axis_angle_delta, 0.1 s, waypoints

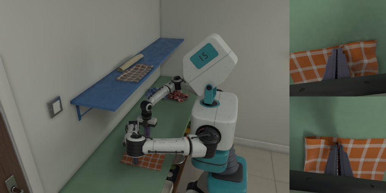R 470 -128 18, -1 0 -100, -100 1 1, 3. L 459 112 16, 0 0 -100, 100 -1 0, 2. Base. Camera -14 1103 999, 33 -83 -44, -93 -35 -4

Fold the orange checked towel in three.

right position: 0.2 -0.1 -0.4; rotation: -0.78 -0.53 -0.32 0.3; gripper: 1.2
left position: 0.1 0.1 -0.4; rotation: 1.00 0.06 0.04 0.3; gripper: 1.2
base: 0.0 0.0 0.0
